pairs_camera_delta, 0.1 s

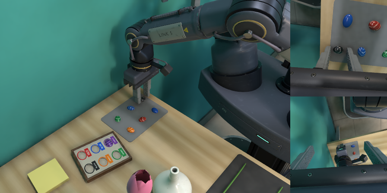R 95 -262 791, 0 73 68, 61 54 -58, 110. L -10 -2 898, 0 74 68, -66 51 -55, 34. Camera 1366, 0 -74 -68

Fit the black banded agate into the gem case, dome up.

R: position x=+0 y=+0 z=+0 rotation rx=+0.0 ry=-0.1 rz=+0.1 | L: position x=+0 y=+3 z=+1 rotation rx=+0.0 ry=-0.1 rz=+0.1
